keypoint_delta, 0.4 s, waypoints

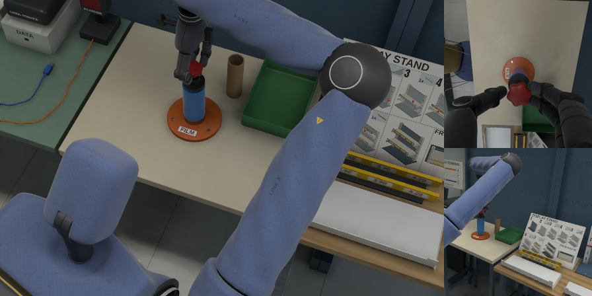R -42 1226 1013, 0 100 0, 37 0 93, 40, tips 0 -33 176, 15 28 177, -15 31 177. Camera 1445, 2 84 54, 100 -2 0

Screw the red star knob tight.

R501500499499500488500499517t500494500i500509501m500506500
